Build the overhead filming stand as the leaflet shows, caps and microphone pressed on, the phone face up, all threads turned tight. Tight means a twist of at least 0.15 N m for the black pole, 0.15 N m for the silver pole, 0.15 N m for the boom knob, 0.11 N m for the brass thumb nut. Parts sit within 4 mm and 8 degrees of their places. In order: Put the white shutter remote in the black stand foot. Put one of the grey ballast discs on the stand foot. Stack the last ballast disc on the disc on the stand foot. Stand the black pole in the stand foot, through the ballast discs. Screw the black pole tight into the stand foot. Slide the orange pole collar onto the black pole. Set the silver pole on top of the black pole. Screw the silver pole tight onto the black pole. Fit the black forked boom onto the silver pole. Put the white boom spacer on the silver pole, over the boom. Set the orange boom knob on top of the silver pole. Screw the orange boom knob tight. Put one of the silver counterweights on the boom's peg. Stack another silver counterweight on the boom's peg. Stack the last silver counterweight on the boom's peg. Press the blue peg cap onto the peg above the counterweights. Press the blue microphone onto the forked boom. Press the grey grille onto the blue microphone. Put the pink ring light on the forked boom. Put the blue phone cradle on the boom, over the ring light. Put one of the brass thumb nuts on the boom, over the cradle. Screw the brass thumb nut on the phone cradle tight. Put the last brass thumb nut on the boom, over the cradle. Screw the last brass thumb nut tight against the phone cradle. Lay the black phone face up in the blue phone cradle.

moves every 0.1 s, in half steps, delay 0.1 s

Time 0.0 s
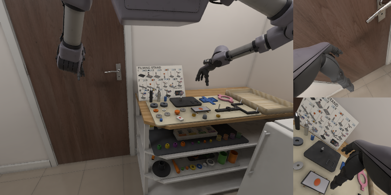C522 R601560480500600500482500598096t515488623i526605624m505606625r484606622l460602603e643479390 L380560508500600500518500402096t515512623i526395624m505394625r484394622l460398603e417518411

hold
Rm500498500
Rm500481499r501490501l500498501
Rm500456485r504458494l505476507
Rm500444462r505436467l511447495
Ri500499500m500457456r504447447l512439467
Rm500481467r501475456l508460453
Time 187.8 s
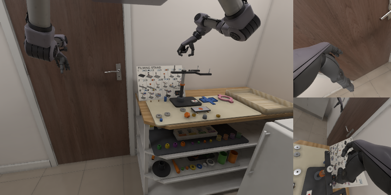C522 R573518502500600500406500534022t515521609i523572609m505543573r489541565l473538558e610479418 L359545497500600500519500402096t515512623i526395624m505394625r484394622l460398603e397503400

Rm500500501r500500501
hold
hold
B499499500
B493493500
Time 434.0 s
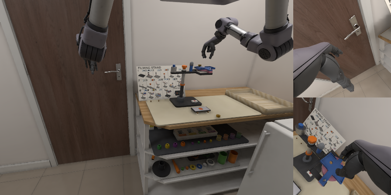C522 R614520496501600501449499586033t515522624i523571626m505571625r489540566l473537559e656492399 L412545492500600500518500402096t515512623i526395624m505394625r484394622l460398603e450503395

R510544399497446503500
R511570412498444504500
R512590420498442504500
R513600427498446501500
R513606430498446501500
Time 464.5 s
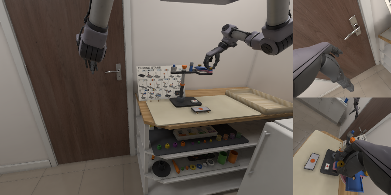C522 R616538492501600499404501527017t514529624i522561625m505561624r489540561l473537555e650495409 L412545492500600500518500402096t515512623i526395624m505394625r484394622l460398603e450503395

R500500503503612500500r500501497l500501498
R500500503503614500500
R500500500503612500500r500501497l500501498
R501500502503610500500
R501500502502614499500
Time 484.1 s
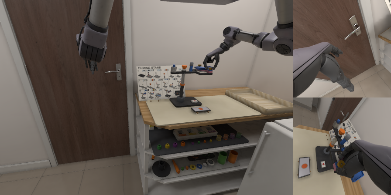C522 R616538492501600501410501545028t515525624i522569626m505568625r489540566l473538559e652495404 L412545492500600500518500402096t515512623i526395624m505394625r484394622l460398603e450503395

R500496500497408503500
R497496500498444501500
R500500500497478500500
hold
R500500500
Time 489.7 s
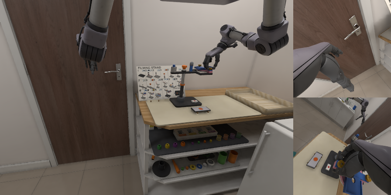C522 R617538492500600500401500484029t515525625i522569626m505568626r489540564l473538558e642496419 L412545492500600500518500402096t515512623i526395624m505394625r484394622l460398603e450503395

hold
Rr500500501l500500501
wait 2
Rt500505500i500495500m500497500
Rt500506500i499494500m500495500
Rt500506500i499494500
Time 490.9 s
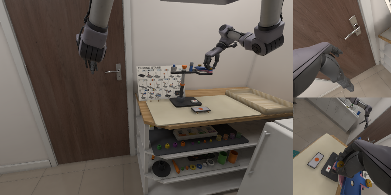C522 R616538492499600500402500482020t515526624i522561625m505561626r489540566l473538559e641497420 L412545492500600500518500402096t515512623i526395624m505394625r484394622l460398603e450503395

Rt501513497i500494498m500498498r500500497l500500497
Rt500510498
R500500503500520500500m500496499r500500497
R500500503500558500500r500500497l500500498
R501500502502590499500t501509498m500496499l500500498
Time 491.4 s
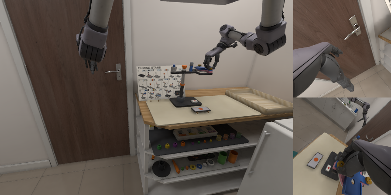C522 R616538492500600500400500492018t515528624i522561625m505562625r489540562l473538557e642496419 L412545492500600500518500402096t515512623i526395624m505394625r484394622l460398603e450503395

R501500502502608499500t501510498r500500497l500500498
R500500503500612500500t502510497i499493498m500494498r500501497l500500498
R498500501501614502500t502511497i499492498l500501498
R498500501503614500500r500501498l500501498
R501500502503614500500r500501498l500501498
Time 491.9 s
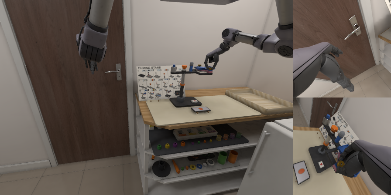C522 R616538492500600500446500584018t514529624i522560625m505562625r488541558l473538553e649499395 L412545492500600500518500402096t515512623i526395624m505394625r484394622l460398603e450503395

R501500502502616499500
R501498502500614497500
R503498500499616498500t503511497r500501499l500501499
R503500500499618498500
R503500500499612496500
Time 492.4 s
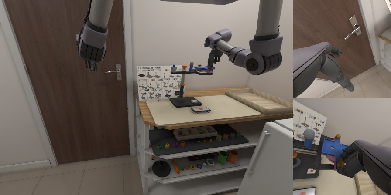C522 R616538493498600500547500588018t513528624i522560625m505562625r488542556l472540551e612516394 L412545492500600500518500402096t515512623i526395624m505394625r484394622l460398603e450503395

R502500499497604497500t505512497l500501500
R503500497497578497500
R503500497499536498500i500495499m500493497
Rt502511497
R502500496499502498500m500493497
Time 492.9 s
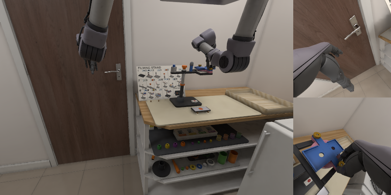C522 R617538493499600501586500551016t516529624i521559625m505562625r488543556l472540551e597516402 L412545492500600500518500402096t515512623i526395624m505394625r484394622l460398603e450503395

Rt501511497
hold
Rt500506499i500498499m500497499
R502500499t501500500i500501500m500499500
R502500499500480500500t500499500m500501500
R502500499500452500500
R500502497500428500500t500499500i500501500m500501500
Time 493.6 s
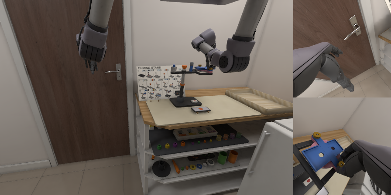C522 R617538493500600501584500554019t516527624i522560626m505563626r488543556l472540551e598516402 L412545492500600500518500402096t515512623i526395624m505394625r484394622l460398603e450503395

R499500498500416500500i500501500m500502500
R499500498500410500500t499496500i500505500m500505500r500500501
R499500498500406500500t499496499i501508499r500498505l500498504
R499500498500408500500t498496499i501508499r500499505l501497505
R499498498500416503500t499499500i500504500r500499505l501498506
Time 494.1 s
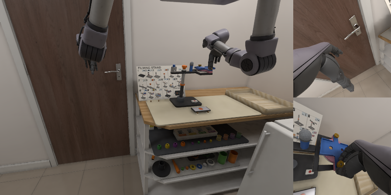C522 R617538493501600500528500596027t516524624i522565626m505567626r488542557l472540552e618514392 L412545492500600500518500402096t515512623i526395624m505394625r484394622l460398603e450503395

R496498498500436503500t499502500r500499505l500499505
R497498500501468502500r500499505
R496500498t500503500i500499500
hold
Rr500500501
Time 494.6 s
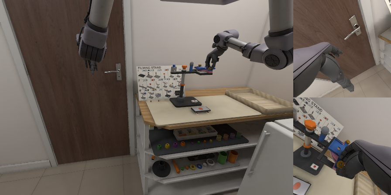C522 R616538492500600500484500599029t515525624i522569626m505568626r489540565l473538559e636507390 L412545492500600500518500402096t515512623i526395624m505394625r484394622l460398603e450503395

Rt500502501i500496500m500496500
Rt500504501i499494500m500494500
Rt500504500
Rt500506500i499494500m500494500
Rt500501500i499494500m500494500
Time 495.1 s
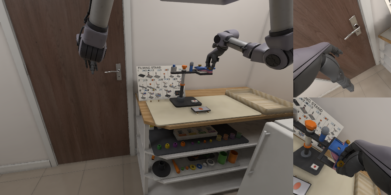C522 R616538492500600500484500599021t515528625i522564626m505563626r489540566l473538559e637507390 L412545492500600500518500402096t515512623i526395624m505394625r484394622l460398603e450503395

Ri500496500m500499500
Rt501516495i500494497m500493496r500500499l500500499
Rt503530489i499488495m500488493r500500497l500500498
Rt504534486i499485494m500485492
Rr500500497l500500498
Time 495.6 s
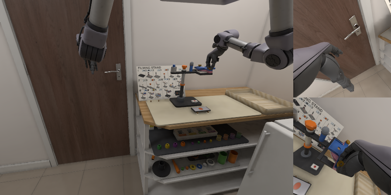C522 R616538492500600500483500599017t514529625i522561625m505561625r489540565l473538558e637507390 L412545492500600500518500402096t515512623i526395624m505394625r484394622l460398603e450503395

R501498502500508500500i499484494m500485493r500500497l500500498
R501498502500520500500l500500498
R500498503500530500500t505533486i499483493m500484492r500500497l500500498
R501498502500534500500t506536484i499482493m500482491r500501497l500500498
R501498502500534500500t507536483l500501498
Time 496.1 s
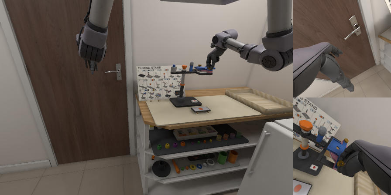C522 R616538492500600500499500600016t512530624i522560625m505561625r489540560l473538555e629511390 L412545492500600500518500402096t515512623i526395624m505394625r484394622l460398603e450503395

R501498502499534498500r500501497l500501498
R501498502499534498500t509537483l500501498
R503500500500536500500
R503498500502536499500t511537483r500501499l500501498
R503498500500534497500
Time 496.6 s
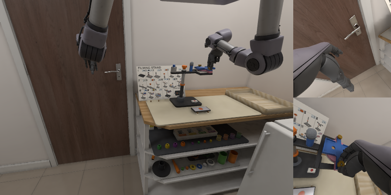C522 R616538493499600500530500595016t511530624i522560625m505562625r488541557l473539552e616515392 L412545492500600500518500402096t515512623i526395624m505394625r484394622l460398603e450503395

R503500500499534498500
R503498500500536500500
R503498500500528500500
R503498500499514498500
hold
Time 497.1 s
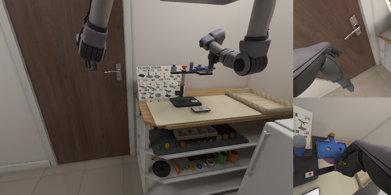C522 R616538493500600501553500585015t515530624i521559625m505562626r488542556l472540551e608516394 L412545492500600500518500402096t515512623i526395624m505394625r484394622l460398603e450503395

hold
Rt505528489i499489496m500485493l500501500
R504500499500500500500t502510498i500496499m500495498l500501500
Rt500499500i500501500m500501500l500499500
Rl500499500
Ri500501500m500501500
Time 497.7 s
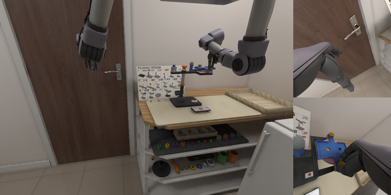C522 R616538493500600501555500584018t516528625i522560625m505563626r488542556l472540551e608516395 L412545492500600500518500402096t515512623i526395624m505394625r484394622l460398603e450503395

R503500497500494500500t500500499m500501500
R502500499500462500500t500498500i500502500m500503500
R502500499499430498500t499495499i501507499m500506499r500499503l500499502
R502500499499412498500t499496500i501508500m500504500r500499505l500499504
R499500498500414500500t499498500m500502500r500499505l500499506
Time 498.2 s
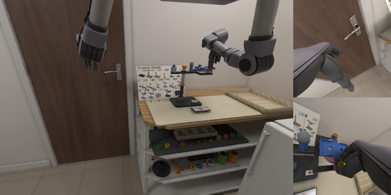C522 R617538493501600500525500597027t515524624i522565625m505567625r488542557l473539552e623513391 L412545492500600500518500402096t515512623i526395624m505394625r484394622l460398603e450503395

R497498497500446503500t500501500i500502500r500499506l500500506
R497500497500478503500t500502500r500499505l500499505
Ri500499500r500499504
hold
Rt500501500m500497499r500500501
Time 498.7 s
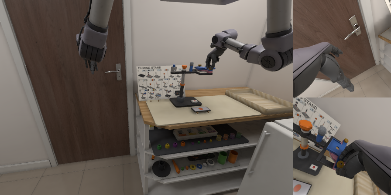C522 R616538492500600500493500600028t515525624i522568625m505568626r489540565l473537559e633509390 L412545492500600500518500402096t515512623i526395624m505394625r484394622l460398603e450503395

Rt500504500i500497500m500494499
Rt500504500i500495500
Rt500504500m500496500
Rt500499500i500495500m500496500
Ri500495500m500501500
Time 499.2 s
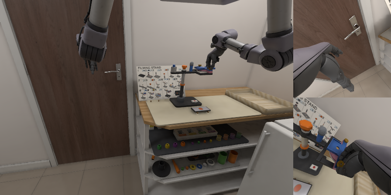C522 R616538492500600500493500600021t515527624i522564625m505563625r489540566l473537559e633509390 L412545492500600500518500402096t515512623i526395624m505394625r484394622l460398603e450503395

Ri500495500
Rt500507499i500498499m500497499
Rt501519495i499493497m500491497r500500498l500501498
Ri499492497r500500497l500500497
R500500500500502500500t502518495i499491497m500491497
